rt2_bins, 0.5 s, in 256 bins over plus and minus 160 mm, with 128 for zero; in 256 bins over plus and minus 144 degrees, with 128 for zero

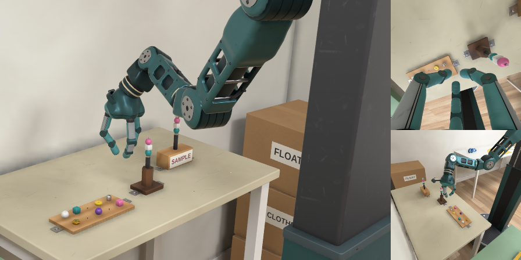R 577 -110 136, 0 0 -100, -77 -63 0, 21, tips 0 -19 153, 16 9 153, -16 9 152. Base. Camera -578 921 740, 63 -71 -33, -73 -68 7

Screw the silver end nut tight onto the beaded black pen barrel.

0 126 160 73 128 128 126 218 128 128 128 128 128 128 128 128 128 128 128 128
